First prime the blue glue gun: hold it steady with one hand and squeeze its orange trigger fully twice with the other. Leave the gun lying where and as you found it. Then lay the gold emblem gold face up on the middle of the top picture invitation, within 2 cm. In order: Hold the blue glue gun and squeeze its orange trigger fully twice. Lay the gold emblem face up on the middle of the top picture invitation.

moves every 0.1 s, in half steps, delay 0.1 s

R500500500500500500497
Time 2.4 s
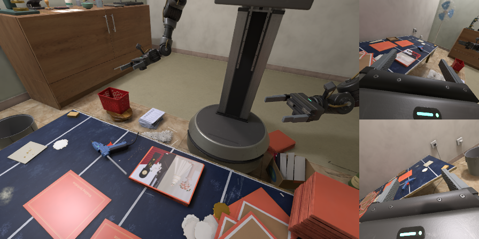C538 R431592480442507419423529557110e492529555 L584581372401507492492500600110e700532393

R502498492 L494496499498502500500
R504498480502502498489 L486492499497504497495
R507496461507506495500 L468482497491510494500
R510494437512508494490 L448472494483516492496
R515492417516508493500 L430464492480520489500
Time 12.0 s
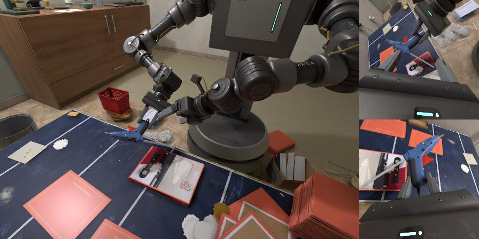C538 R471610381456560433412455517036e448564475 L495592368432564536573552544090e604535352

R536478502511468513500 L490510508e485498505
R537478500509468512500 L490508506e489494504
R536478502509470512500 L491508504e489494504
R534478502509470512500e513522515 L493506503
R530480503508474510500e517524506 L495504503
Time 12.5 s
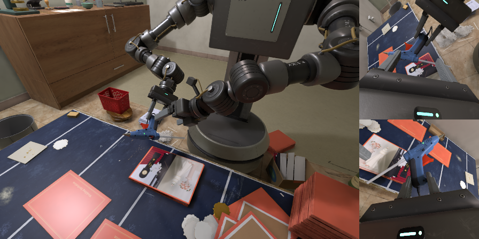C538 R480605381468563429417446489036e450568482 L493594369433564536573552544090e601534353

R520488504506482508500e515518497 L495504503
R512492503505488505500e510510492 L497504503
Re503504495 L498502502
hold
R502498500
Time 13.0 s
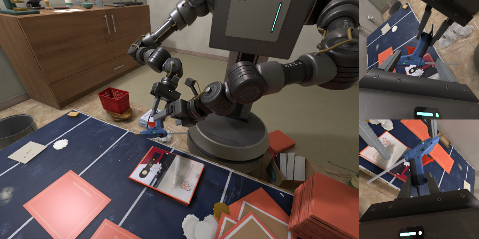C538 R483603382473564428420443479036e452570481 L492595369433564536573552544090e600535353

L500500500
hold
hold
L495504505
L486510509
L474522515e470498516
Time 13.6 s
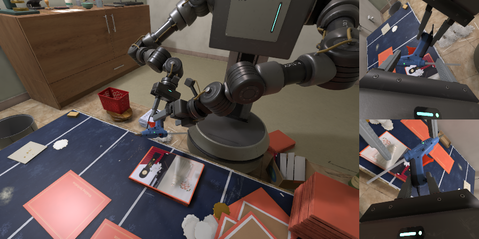C538 R483603382473564428420443479036e452571480 L491596370432564536573552544090e598535355

L465530519
L465530517
L470528516e461502526
L477522511e468500522
R500498500 L484514509e480506516
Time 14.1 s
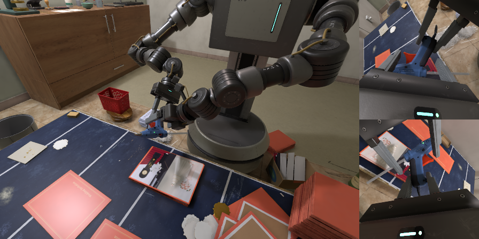C538 R483603382473564428420443479036e452571480 L482603374433564536573552543090e588536361

Le490504506
hold
hold
L500500500500500500460
L500500500500500500460
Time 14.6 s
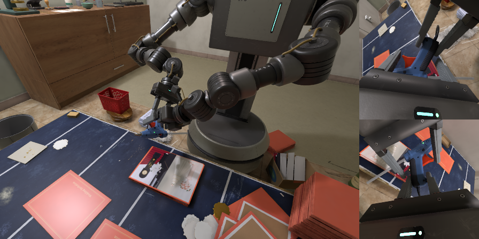C538 R483603382473564428420443479036e452571480 L481604375432564536573552544090e587536362

L502500502500500500460
hold
L502500502500502500460
R496496499498502502500 L502500500500500500490
R500496500 L500496498500500500490
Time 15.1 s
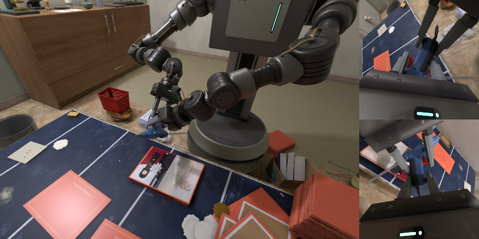C538 R483603382473564428421443478036e452570481 L481605375433565536573553543055e587536362

L500498500502500500490
L500498500502498500490
L500498498502498500490
L500496498502498500490
L500496498502498500490
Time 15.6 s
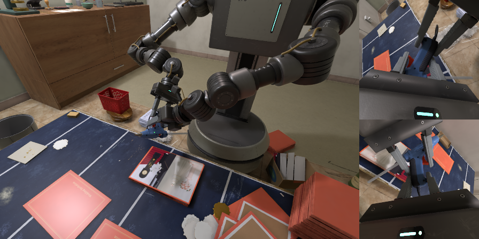C538 R483603382473564428421443479036e452570481 L482605375433565536574553542051e587536362

hold
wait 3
L500498500502498500537
hold
hold
L503502505
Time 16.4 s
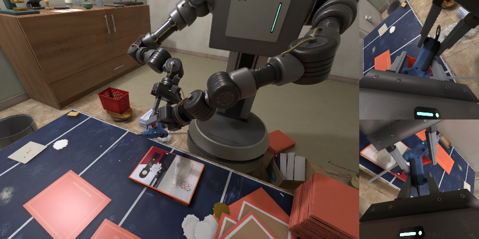C538 R483603382473564428421443479036e452570481 L481604375433565536573553543077e587536362

hold
L500500500
L500500502500500500460
L500500502500500500460
L500500500500500500460
L500500500500500500460
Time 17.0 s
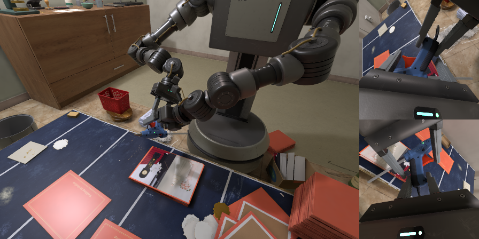C538 R483603382473564428421443479036e452571481 L481604375432564536573552544079e587536362

L503502503500502498460
L502498500500500500460
L500496498500498500490
L500496498502498500490
L498498498502498500490
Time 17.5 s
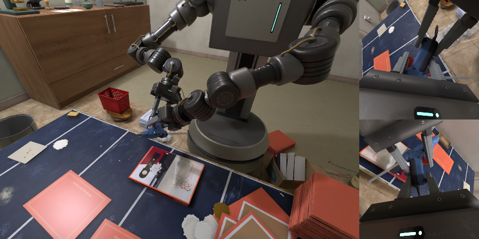C538 R483603382473564428421443479036e452570481 L482605375433565536574552542051e587536362

hold
hold
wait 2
L500498498502498500537
hold
hold
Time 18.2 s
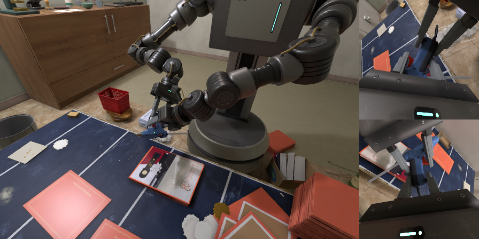C538 R484603382473564428421443479036e452570481 L481604374433565536574552543067e587536362

hold
hold
hold
L504494499
L512486494
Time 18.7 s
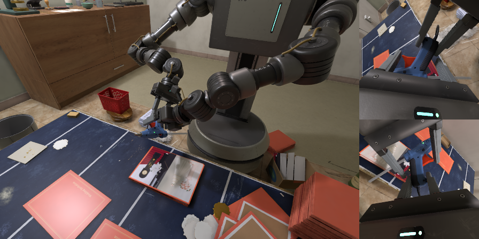C538 R483603382473564428421443479036e452570481 L482604375433565536574552543088e587536362

L528474484
L549458474
R498498500498502500500 L567450468e575474449
R494502499498506498500 L582454463
R486506499495512495500 L590468463
